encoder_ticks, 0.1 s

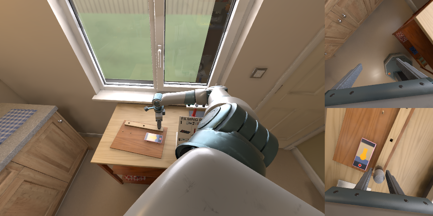R joints 22 62 -47 98 60 -74 -14, 472 -479 899, 0 0 -100, 67 -74 0, 51. L joints 40 58 -52 124 66 -97 55, 464 332 1058, 0 0 -100, 0 -100 0, 128. Torso joints 947. Base. Head -51 47. Camera 105 -63 1673, 43 -53 -73, -78 -63 0
2301,2754,1518,3165,2733,1202,1893,51,2505,2713,1458,3455,2804,942,2676,128,947,0,0,2048,1467,2579

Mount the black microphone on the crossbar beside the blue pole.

2296,2744,1514,3151,2721,1214,1890,51,2505,2713,1458,3455,2804,942,2676,128,948,0,0,2048,1468,2579
